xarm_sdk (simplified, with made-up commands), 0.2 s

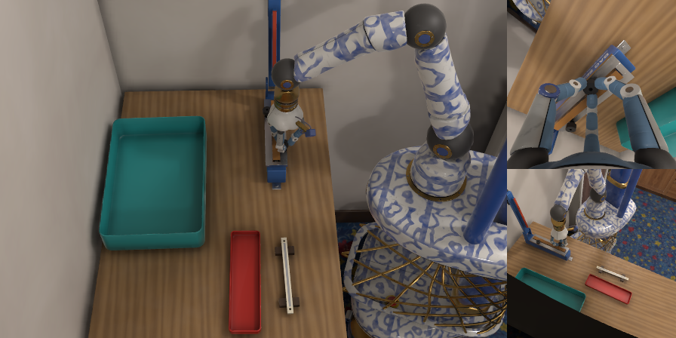R 465 75 91, 0 1 -100, 86 52 1, 18, tips 0 -17 147, 14 6 146, -15 10 146. Camera 159 1132 1448, 21 -56 -80, -94 -33 -2
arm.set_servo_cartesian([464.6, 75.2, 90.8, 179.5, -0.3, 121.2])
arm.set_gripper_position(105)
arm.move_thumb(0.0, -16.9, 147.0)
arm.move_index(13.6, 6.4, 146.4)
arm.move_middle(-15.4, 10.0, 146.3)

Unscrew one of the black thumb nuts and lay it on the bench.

arm.set_servo_cartesian([466.4, 71.9, 90.6, 179.6, 0.4, 150.7])
arm.set_gripper_position(16)
arm.move_thumb(0.0, -2.1, 139.4)
arm.move_index(-3.0, -1.0, 137.2)
arm.move_middle(-0.9, -2.1, 137.3)
